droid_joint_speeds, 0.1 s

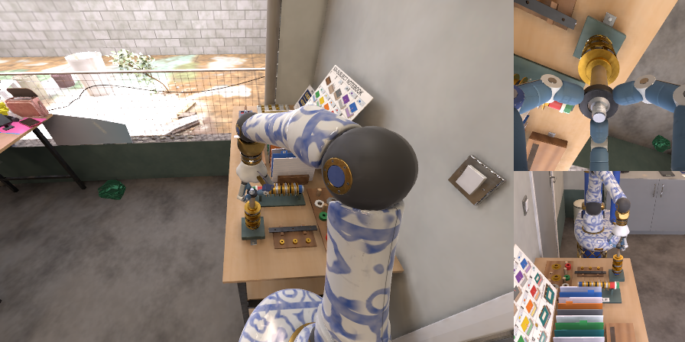R joints 1 18 24 100 -8 64 -60, 474 139 216, 0 1 -100, 9 100 1, 30, tips 0 -24 132, 20 11 132, -19 11 132. Torso joints 504. Base. Camera 23 147 735, 73 -4 -68, -5 -100 0

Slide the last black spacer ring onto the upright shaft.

[0.00, 0.02, -0.01, 0.00, -0.01, -0.02, -0.01, 0.90, 0.000, 0.000, 0.000, 0.000, 0.000, 0.000, 0.000, 0.000, 0.000, 0.000, 0.000, 0.000, 0.00]
